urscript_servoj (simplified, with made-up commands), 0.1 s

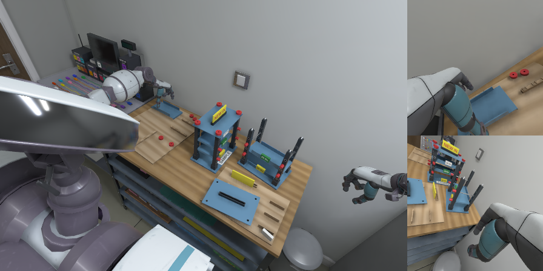R joints 123 75 -115 83 122 -51 -47, 710 -553 205, 0 1 -100, 74 67 1, 16, tips 22 32 153, 23 84 155, 9 54 92. L joints 85 42 -58 43 79 -53 -15, 947 518 94, -1 -6 -100, -99 14 0, 74, tips 21 6 153, 21 -122 155, 9 -55 92. Torso joints 514. Base. Camera 16 -265 890, 66 34 -67, 50 -86 5
right: servoj([2.1495, 1.3058, -2.0079, 1.4475, 2.1351, -0.8927, -0.8166])
right: rq_move(220)
right: set_thumb([0.022, 0.032, 0.153])
right: set_index([0.023, 0.084, 0.155])
right: set_middle([0.009, 0.054, 0.092])
left: servoj([1.4824, 0.7318, -1.0068, 0.7502, 1.3763, -0.9170, -0.2593])
left: rq_move(97)
left: set_thumb([0.021, 0.006, 0.153])
left: set_index([0.021, -0.122, 0.155])
left: set_middle([0.009, -0.055, 0.092])
set_torso([0.514])
set_base([0.000, 0.000, 0.0000])

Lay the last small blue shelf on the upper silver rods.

right: servoj([2.1502, 1.3080, -2.0075, 1.4499, 2.1354, -0.8930, -0.8166])
right: set_index([0.023, 0.085, 0.155])
right: set_middle([0.009, 0.054, 0.093])
left: servoj([1.4886, 0.6874, -1.0009, 0.6550, 1.3722, -0.8924, -0.3040])
left: rq_move(98)
left: set_thumb([0.021, 0.005, 0.153])
left: set_index([0.022, -0.122, 0.155])
set_base([0.000, 0.000, -0.0001])
